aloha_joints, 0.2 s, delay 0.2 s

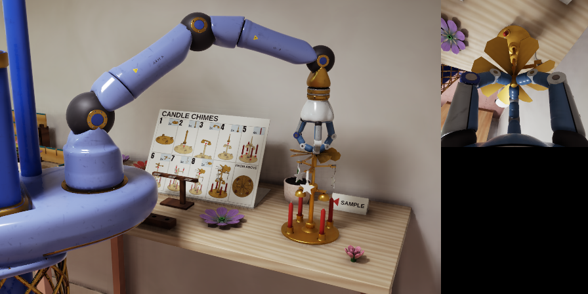R joints 1 50 -33 64 25 72 36, 616 -184 237, 0 -1 -100, 38 -92 1, 10, tips 0 -14 132, 11 6 132, -11 5 133. Torso joints 585. Base. Camera -271 -1106 598, 51 82 -27, 85 -53 1
[0.025, 0.877, -0.569, 1.124, 0.443, 1.251, 0.622, 0.07, 0.000, -0.014, 0.132, 0.011, 0.006, 0.132, -0.011, 0.005, 0.133, 0.585, 0.000, 0.000, 0.000]

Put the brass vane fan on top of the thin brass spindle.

[0.025, 0.877, -0.569, 1.124, 0.443, 1.251, 0.622, 0.11, 0.000, -0.018, 0.132, 0.014, 0.008, 0.132, -0.014, 0.007, 0.133, 0.585, 0.000, 0.000, 0.000]
